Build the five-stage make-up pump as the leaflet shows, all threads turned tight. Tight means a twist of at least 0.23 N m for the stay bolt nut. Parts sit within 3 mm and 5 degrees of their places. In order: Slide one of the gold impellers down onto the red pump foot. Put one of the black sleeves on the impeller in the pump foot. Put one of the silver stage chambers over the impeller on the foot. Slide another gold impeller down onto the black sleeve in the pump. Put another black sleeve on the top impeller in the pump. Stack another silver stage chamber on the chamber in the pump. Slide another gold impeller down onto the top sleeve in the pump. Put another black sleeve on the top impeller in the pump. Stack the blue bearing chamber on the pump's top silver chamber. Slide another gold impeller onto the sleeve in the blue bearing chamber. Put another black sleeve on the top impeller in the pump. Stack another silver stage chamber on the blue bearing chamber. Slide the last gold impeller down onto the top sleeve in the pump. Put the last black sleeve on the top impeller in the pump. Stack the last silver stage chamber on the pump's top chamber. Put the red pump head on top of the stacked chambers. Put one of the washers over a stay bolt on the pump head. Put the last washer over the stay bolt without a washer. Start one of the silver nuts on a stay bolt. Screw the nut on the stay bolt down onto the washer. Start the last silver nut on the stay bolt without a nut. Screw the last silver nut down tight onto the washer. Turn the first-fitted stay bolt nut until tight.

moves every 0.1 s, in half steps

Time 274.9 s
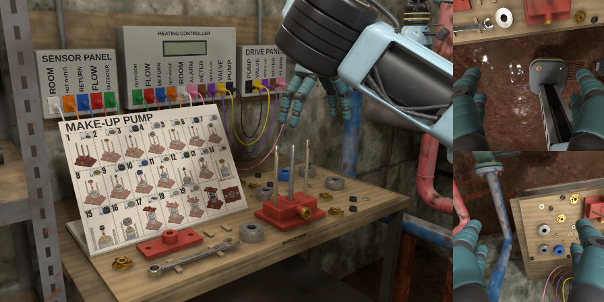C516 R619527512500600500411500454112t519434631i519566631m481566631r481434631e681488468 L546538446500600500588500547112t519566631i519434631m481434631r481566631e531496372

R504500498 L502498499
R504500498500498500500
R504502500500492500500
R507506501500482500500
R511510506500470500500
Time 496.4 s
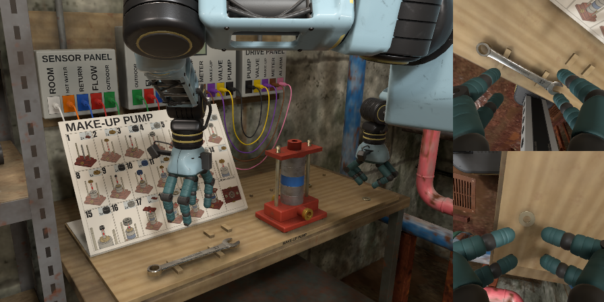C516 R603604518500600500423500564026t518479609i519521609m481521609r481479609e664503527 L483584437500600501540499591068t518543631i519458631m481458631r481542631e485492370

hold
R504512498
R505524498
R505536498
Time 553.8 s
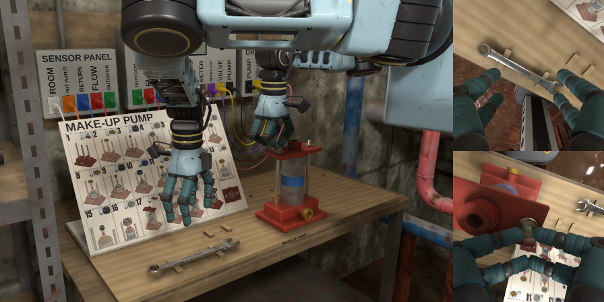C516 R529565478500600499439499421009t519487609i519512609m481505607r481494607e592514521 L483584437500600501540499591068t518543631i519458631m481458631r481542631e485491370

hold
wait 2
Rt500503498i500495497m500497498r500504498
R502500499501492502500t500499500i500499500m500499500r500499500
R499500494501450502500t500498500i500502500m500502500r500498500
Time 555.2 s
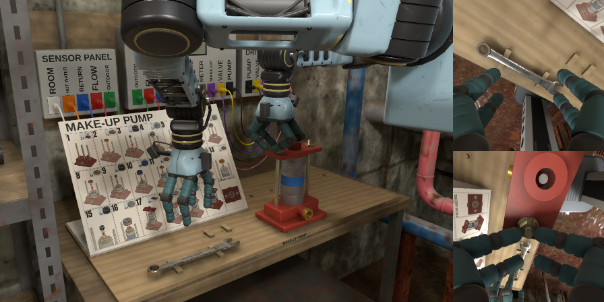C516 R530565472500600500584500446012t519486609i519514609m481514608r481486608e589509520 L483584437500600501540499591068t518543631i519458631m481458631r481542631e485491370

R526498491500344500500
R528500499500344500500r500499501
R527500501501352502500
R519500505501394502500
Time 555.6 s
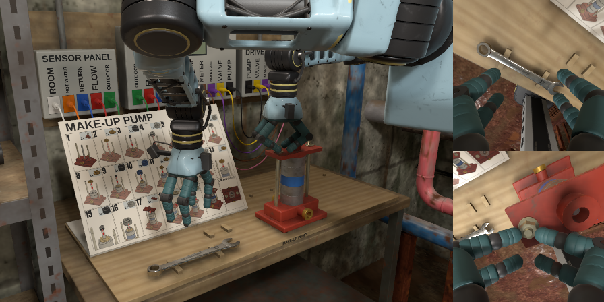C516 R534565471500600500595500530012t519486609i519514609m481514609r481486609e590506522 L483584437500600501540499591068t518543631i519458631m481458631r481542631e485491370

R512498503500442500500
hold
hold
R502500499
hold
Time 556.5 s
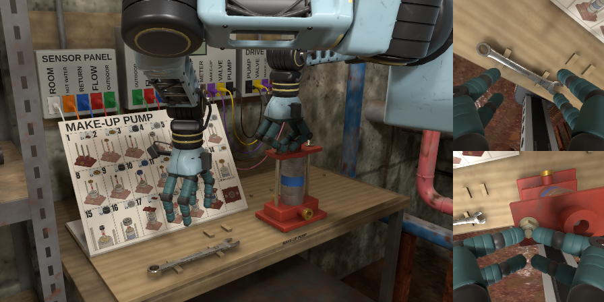C516 R534565471500600500590500544007t519489609i519512609m481510609r481490609e591505523 L483584437500600501540499591068t518543631i519458631m481458631r481542631e485491370

R502504499t500499500m500495500r500505500
R502504499500504500500m500495500r500505500
R499504498500530500500t500502500i500498500m500499499r500501499
R492502497500576500500t500503499i500495498m500498497r500503497
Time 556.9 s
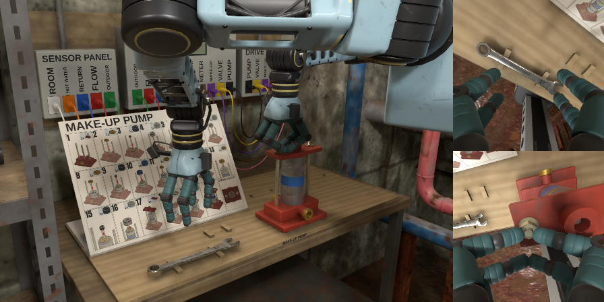C516 R534565471500600500593500536007t519488609i519512608m481507609r481493610e591506523 L483584437500600501540499591068t518543631i519458631m481458631r481542631e485491370

R483502496498620501500
R478502501498646501500t500504498m500497497r500503496
R478502505498654501500i500494497m500496497r500504497
R481502511500656500500i500493496r500504497
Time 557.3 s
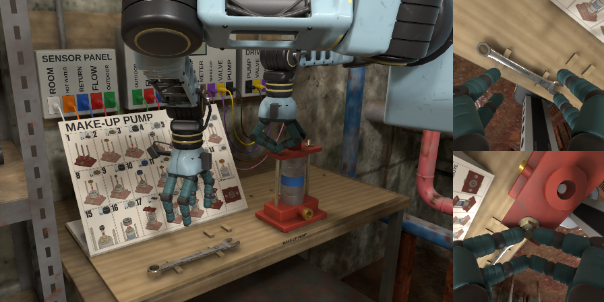C516 R530565471500600500591500458007t519489609i519512609m481506608r481494608e589508521 L483584437500600501540499591068t518543631i519458631m481458631r481542631e485491370

R482502514500656500500
R486502519498656501500t500505497i500492495m500495496r500505496e501512497
R492502521498658501500
R497502523498658501500t500506496i500491494m500494495r500506495
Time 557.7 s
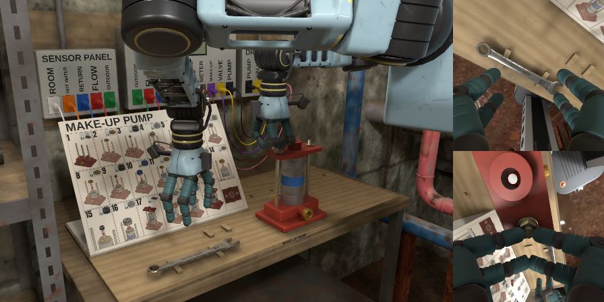C516 R528565474500600500524500403007t519489609i519512609m481506607r481494607e589510520 L483584437500600501540499591068t518543631i519458631m481458631r481542631e485491370

R502502525500658500500
R508502523500656500500
R511502519500630500500
R509502511500582500500
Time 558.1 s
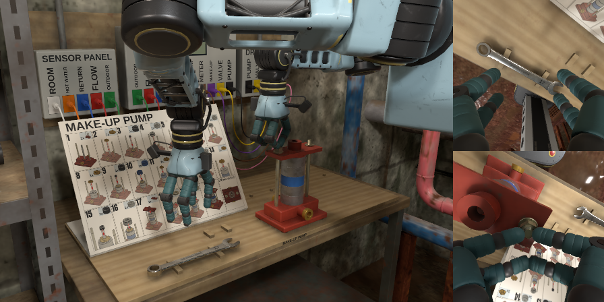C516 R528565478500600500451500413007t519489609i519512609m481506607r481494607e591513521 L483584437500600501540499591068t518543631i519458631m481458631r481542631e485491370

R506502504500538500500
hold
hold
hold
Rt500505497i500492495m500495497r500505497
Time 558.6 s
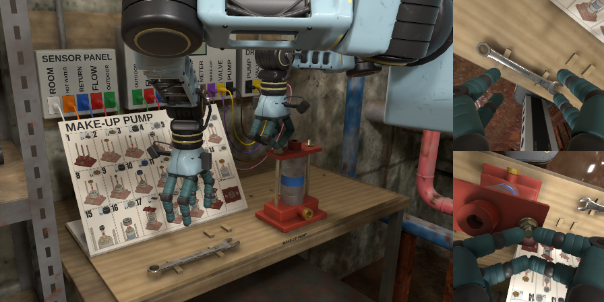C516 R529565479500600500438500422007t519489609i519512609m481506607r481494607e592514521 L483584437500600501540499591068t518543631i519458631m481458631r481542631e485491370

R501502497500490500500t500502499i500497499m500498499r500502499
R499502492500450500500t500499500i500501500m500501500r500499500
R495500485500402500500t500496500i500504500m500503500r500497500
R497500477501364502500m500503499r500497499
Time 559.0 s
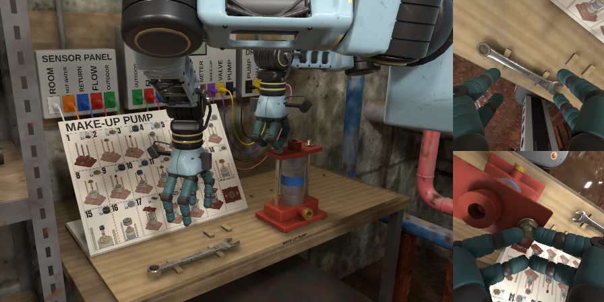C516 R528565478500600500457500410008t519488608i519512608m481507607r481493608e591513521 L483584437500600501540499591068t518543631i519458631m481458631r481542631e485491370

R499500477501350502500
R504500474501346502500i500500501
R511500475500344500500t500501500i500499500m500504501r500495501
R516498478500344500500i500499500m500505501
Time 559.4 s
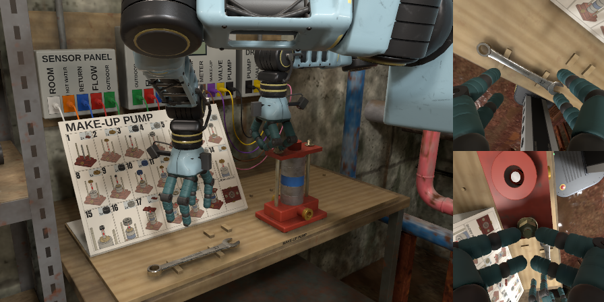C516 R528565473500600500552500415013t519485609i519514609m481511607r481489607e589510520 L483584437500600501540499591068t518543631i519458631m481458631r481542631e485491370

R521498482500344500500m500504502r500495502
R523498488500344500500
R527500492500344500500
R527500497501344502500
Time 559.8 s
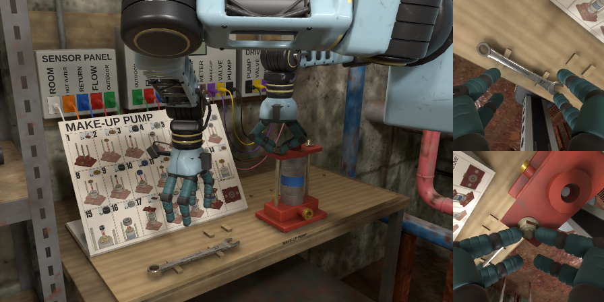C516 R532565471500600500599500487012t519486609i519514609m481514608r481486609e589507521 L483584437500600501540499591068t518543631i519458631m481458631r481542631e485491370

R528500503501344502500
R526498508500344500500m500501500
R523498512500354500500
R516500511500394500500
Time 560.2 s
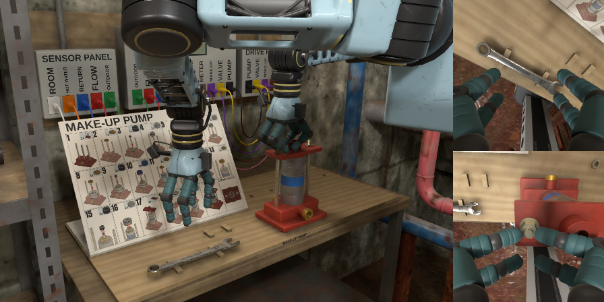C516 R535565472500600500574500568012t519486609i519514609m481514609r481486609e592505523 L483584437500600501540499591068t518543631i519458631m481458631r481542631e485491370

R510500507500442500500
hold
hold
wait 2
R502500499500502500500t500504500i500495500m500496500r500505500
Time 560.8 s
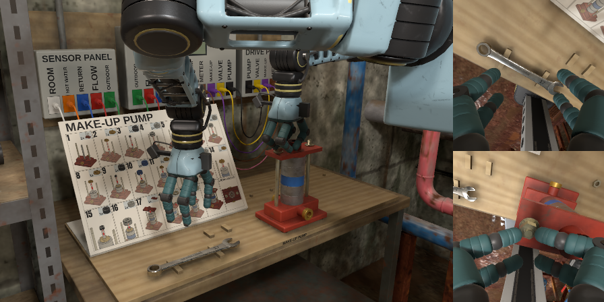C516 R536565473500600500562500579012t519486609i519514609m481514609r481486609e592504524 L483584437500600501540499591068t518543631i519458631m481458631r481542631e485491370

hold
R502500499500504500500t500504500i500498500m500496500r500505500
R502502499t500499500i500501500m500496500r500505500
Rm500496501r500505500
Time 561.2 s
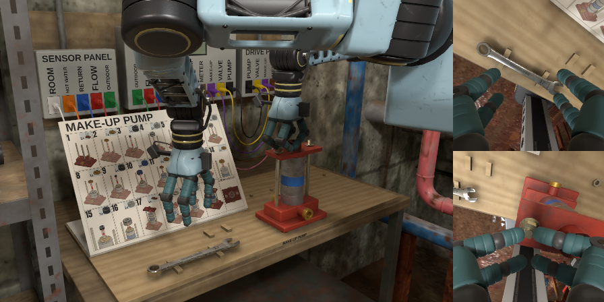C516 R536565473500600500563500578008t519489609i519513609m481510609r481491609e592504524 L483584437500600501540499591068t518543631i519458631m481458631r481542631e485491370

R502504499500510500500t500498500m500496500r500505500
R498502495500552500500m500495500
R491500489498600501500t500501500i500498500m500499499r500501499
R484500488498636501500t500503499i500496499m500497497r500503497
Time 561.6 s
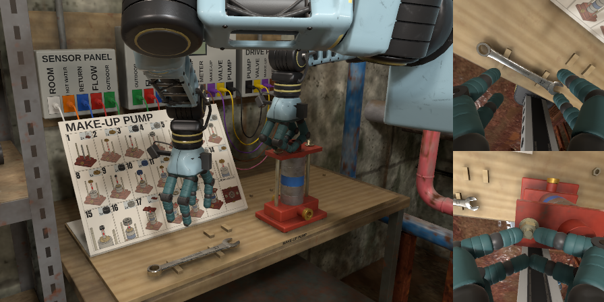C516 R535565472500600500579500561010t519487609i519513608m481507610r481494610e592505523 L483584437500600501540499591068t518543631i519458631m481458631r481542631e485491370

R479502492498652501500
R479502496499656498500t500503499i500495498m500496497r500504497
R478502501499656498500t500504498i500495497m500496497r500504497e488512488
R479502507499656498500i500494497r500505497
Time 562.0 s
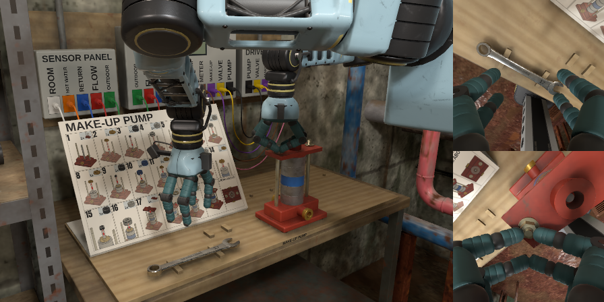C516 R531565471500600500598500479009t519488609i519513609m481507608r481495608e589508521 L483584437500600501540499591068t518543631i519458631m481458631r481542631e485491370

R481502512500656500500t500505497i500493496m500495496r500505496
R485502515500656500500
R489502520500656500500i500492495m500494496r500506496
R494502522498656501500
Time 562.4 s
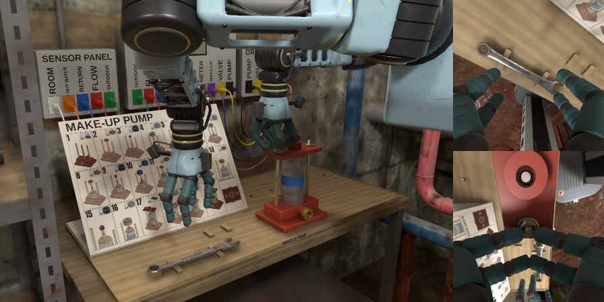C516 R528565474500600500545500411009t519488609i519513609m481507608r481495608e589510520 L483584437500600501540499591068t518543631i519458631m481458631r481542631e485491370

R500502524500658500500t500506496i500491494m500493495r500507495
R504502524500658500500
R510502522500650500500
R509502516500606500500
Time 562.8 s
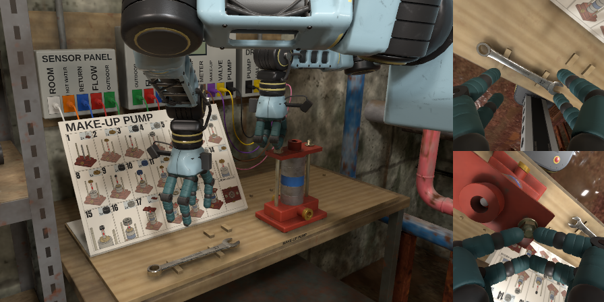C516 R528565478500600499460500409009t519488609i519513609m481506608r481495608e591513521 L483584437500600501540499591068t518543631i519458631m481458631r481542631e485491370

R508502508500558500500
R505502502500522500500
hold
R502502499
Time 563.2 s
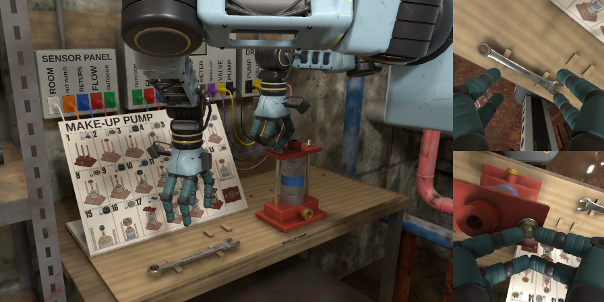C516 R529565479500600499438500422009t519488609i519513609m481506608r481495608e592514521 L483584437500600501540499591068t518543631i519458631m481458631r481542631e485491370

hold
R503498501
hold
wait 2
R502500499t500504498i500494496m500495497r500504497
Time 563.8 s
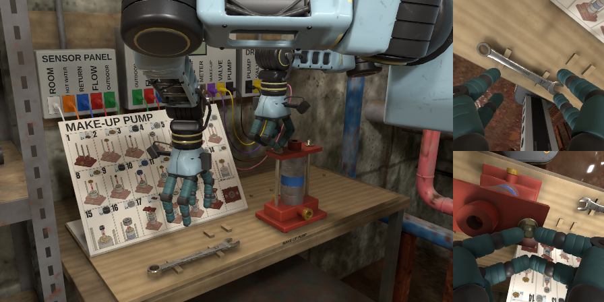C516 R529565479500600500438500422009t519488609i519513609m481506608r481495608e592514521 L483584437500600501540499591068t518543631i519458631m481458631r481542631e485491370

R501500497500490500500t500501499i500499499m500499499r500501499
R499500492501448502500t500498500i500502500m500502500r500498500
R495500485501400502500t500496500i500504500m500504500r500496500
R495500478501364502500
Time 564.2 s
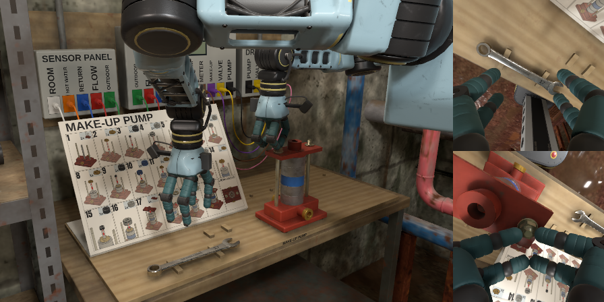C516 R528565478499600500458499409011t519486609i519514609m481508608r481493608e591513521 L483584437500600501540499591068t518543631i519458631m481458631r481542631e485491370

R500500474500350500500t500499500i500501500m500506500r500492500
R504498474500346500500i500499500
R511500475500344500500t500501500m500504501r500495501
R515498480501344502500
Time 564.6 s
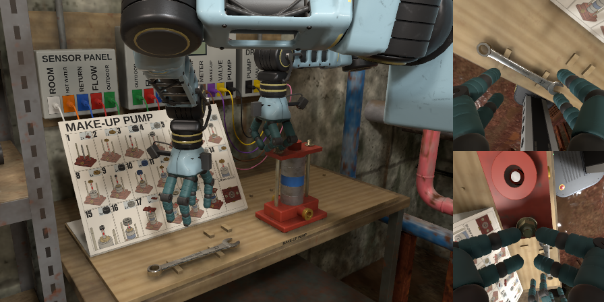C516 R528565473500600499552499415013t519485609i519515609m481514609r481486609e589510520 L483584437500600501540499591068t518543631i519458631m481458631r481542631e485491370

R521500482501344502500
R523498488501344502500
R525498491501352502500
R520498496500394500500
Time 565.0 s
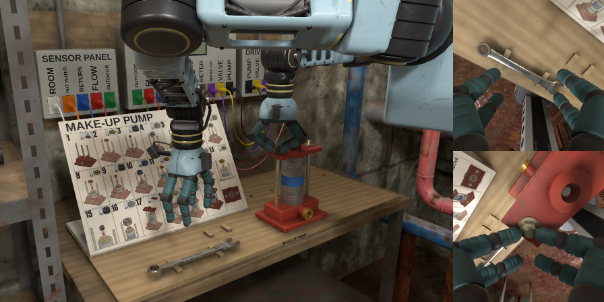C516 R531565471499600500599500485013t519485609i519515609m481514609r481486609e589508521 L483584437500600501540499591068t518543631i519458631m481458631r481542631e485491370

R513500499500442500500
hold
hold
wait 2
R502498499500502500500t500505500i500495500m500495500r500505500
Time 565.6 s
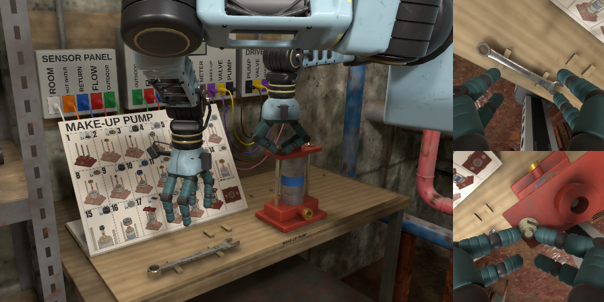C516 R532565471500600500600500501013t519485609i519514609m481514609r481486609e590507522 L483584437500600501540499591068t518543631i519458631m481458631r481542631e485491370

hold
R502500499500504500500i500498500m500495500r500505500
Rt500499500i500501500m500495500r500505500
Rm500495500r500505500
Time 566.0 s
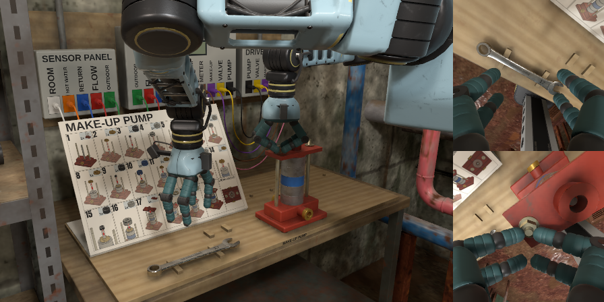C516 R532565471500600500600500500008t519488609i519513609m481510609r481490609e590507521 L483584437500600501540499591068t518543631i519458631m481458631r481542631e485491370

R502502499500510500500i500501500m500495500r500505500
R496502502500546500500t500502499i500497499m500499498r500501498
R488500503500590500500t500504499i500496498m500498497r500502497
R484500507500622500500i500495498
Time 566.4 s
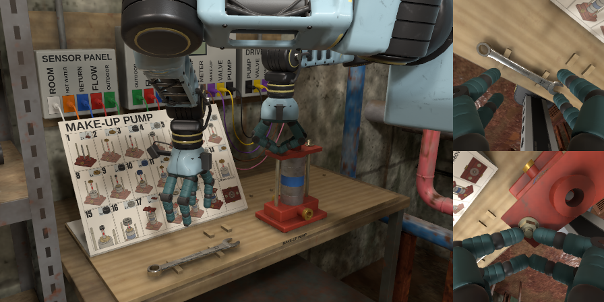C516 R531565471500600500598500479008t519488609i519513608m481507609r481493609e589507521 L483584437500600501540499591068t518543631i519458631m481458631r481542631e485491370

R483502512500636500500t500504498m500497497r500503497
R487502515498638501500i500494497m500497498
R490502517498640501500t500505497i500493496m500496497r500504497
R494502520498640501500
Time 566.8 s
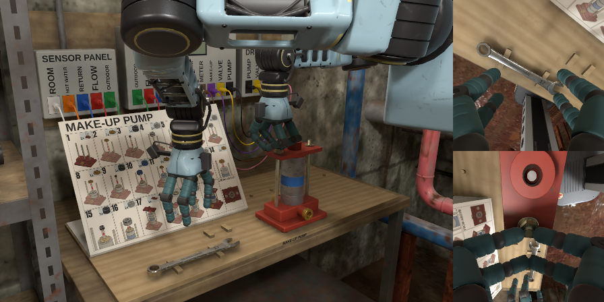C516 R528565473500600500555500416008t519488609i519513609m481506608r481494608e589510520 L483584437500600501540499591068t518543631i519458631m481458631r481542631e485491370

R498502520500634500500t500506496i500492495m500495496r500505496
R500502515500596500500
Ri500491494m500494496r500506496
hold
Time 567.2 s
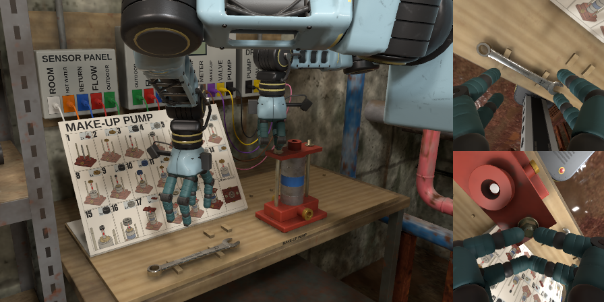C516 R527565476500600500498500400008t519488609i519513609m481506607r481494607e590512520 L483584437500600501540499591068t518543631i519458631m481458631r481542631e485491370

Rt500507495i500490493m500493495r500507495
R504500498500502500500
hold
hold
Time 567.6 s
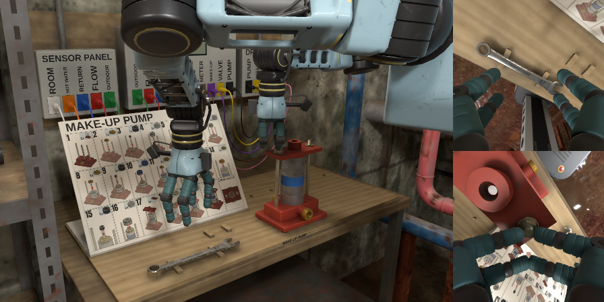C516 R527565476500600500495500400008t519488609i519513609m481506607r481495607e590512520 L483584437500600501540499591068t518543631i519458631m481458631r481542631e485491370

hold
Rt500504498i500495497m500497498r500503498
R504500498503498501500t500501500i500500499m500501500r500500501
Rt500498500i500502500m500502500r500498500
R504496498t500495500i500505500m500504500r500496500
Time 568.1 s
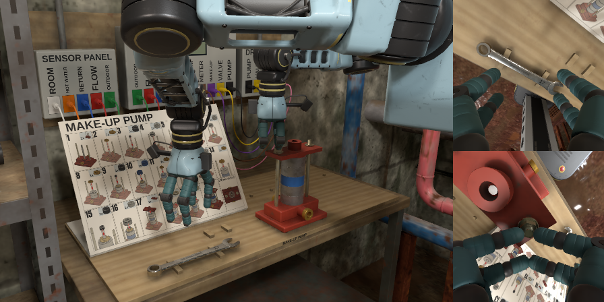C516 R527565476500600500496500400010t519488609i519513608m481508608r481493608e590512520 L483584437500600501540499591068t518543631i519458631m481458631r481542631e485491370

R502480499t500489500i500510500m500512500r500487500
R502462505500498500500i500507501m500512501r500487501
R503456521500486500500t500495500i500504500m500510501
R503464542500466500500
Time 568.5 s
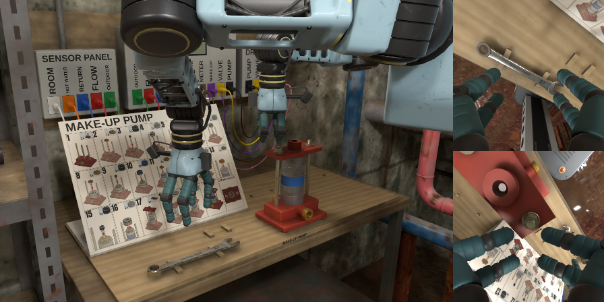C516 R527560477500600501500501400026t519478609i519521609m481519608r481481609e590510521 L483584437500600501540499591068t518543631i519458631m481458631r481542631e485491370

R506484574500438500500t500501500m500503501
R511502600500414500500
R520520616500396500500r500499500
R529532621500386500500
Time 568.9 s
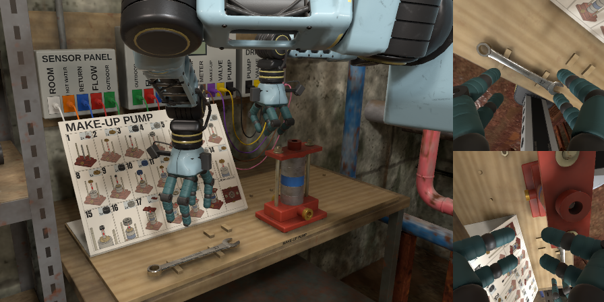C516 R529560493500600500547500412026t519479609i519521609m481521609r481479609e597507526 L483584437500600501540499591068t518543631i519458631m481458631r481542631e485491370

R541542618502382499500
R548552610502382499500
R555570596503390501500
R559592579503406501500
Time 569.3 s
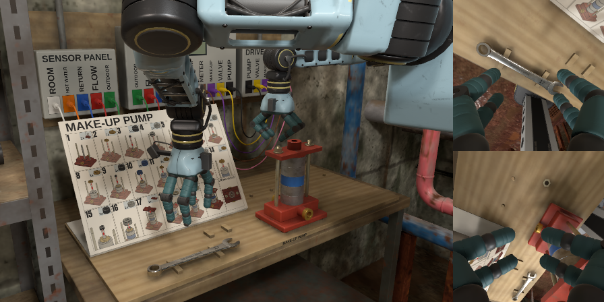C516 R536570511500600500591500459025t519479609i519521609m481521609r481479609e609508531 L483584437500600501540499591068t518543631i519458631m481458631r481542631e485491370

R561612550501430502500
R562622523500452500500
R564624496500468500500
R560618482502474499500e528534494
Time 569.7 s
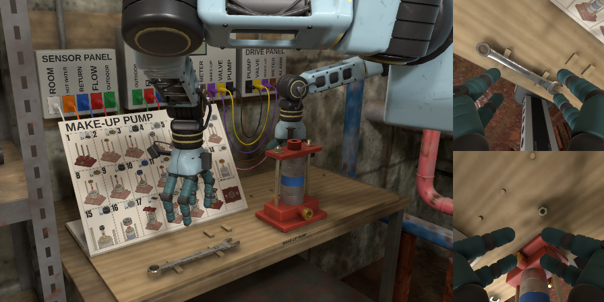C516 R546590516500600500599500487025t519479609i519521609m481521609r481479609e618514532 L483584437500600501540499591068t518543631i519458631m481458631r481542631e485491370

R549600478503480501500
R536576482501486502500
R519546489
hold
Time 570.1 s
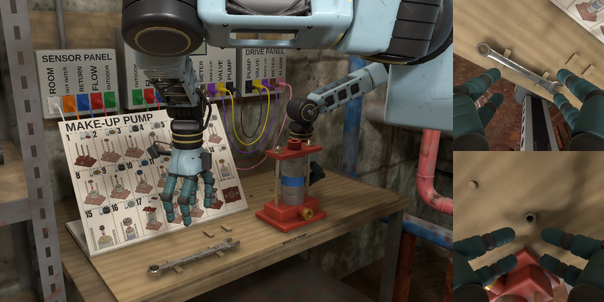C516 R552602513500600500600500494025t519479609i519521609m481521609r481479609e621518531 L483584437500600501540499591068t518543631i519458631m481458631r481542631e485491370

R504506498
hold
hold
hold
R502510499
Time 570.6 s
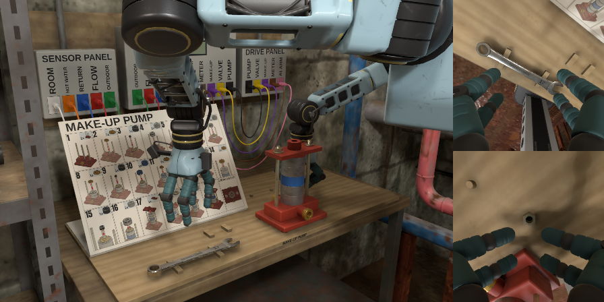C516 R552603513499600500600501494025t519479609i519521609m481521609r481479609e621518531 L483584437500600501540499591068t518543631i519458631m481458631r481542631e485491370

R502522499501500497500
R503534497
R503538497
R504538498500502500500
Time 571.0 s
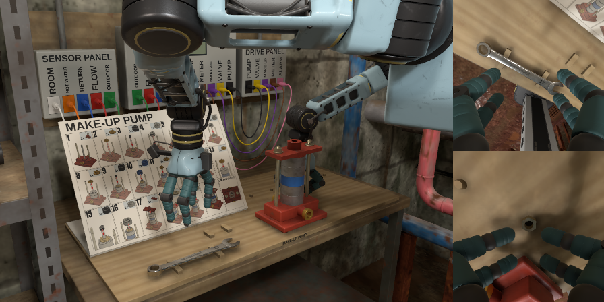C516 R552609513501600500600499494025t519479609i519521609m481521609r481479609e619521530 L483584437500600501540499591068t518543631i519458631m481458631r481542631e485491370

R502532499
R502522499
hold
hold
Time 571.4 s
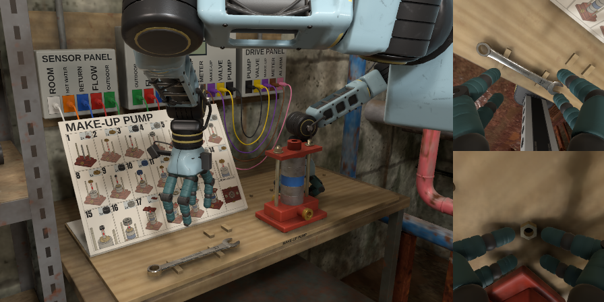C516 R552612513501600500600499494025t519479609i519521609m481521609r481479609e618523529 L483584437500600501540499591068t518543631i519458631m481458631r481542631e485491370

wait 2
Rt500505500i500495500m500495500r500505500
hold
Rt500505500m500495500r500505500
Rt500505500i500495500m500495500r500505500
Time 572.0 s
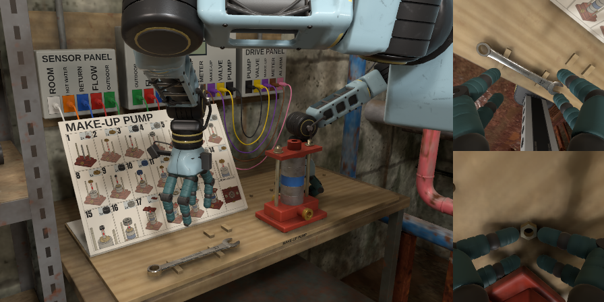C516 R552612513501600500600500494017t519483609i519517609m481517609r481483609e618523529 L483584437500600501540499591068t518543631i519458631m481458631r481542631e485491370

Rt500505500i500495500m500495500r500505500
Rt500505500i500495500m500495500r500505500
Rt500500499i500500501m500495500r500505500
Rt500499500i500501500m500495500r500505500
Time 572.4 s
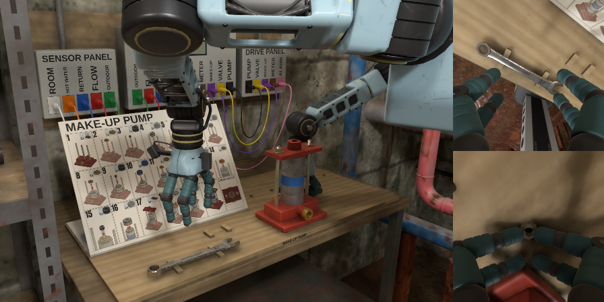C516 R552612513500600500600500493009t519488609i519513609m481511609r481489609e618522529 L483584437500600501540499591068t518543631i519458631m481458631r481542631e485491370

Rm500495500r500505500
Rm500495500r500505500
Rm500497500r500503500
Rt500502499i500497498m500498498r500501498
Rt500503498i500495498m500498497r500502497
Rt500504498m500497497r500503497
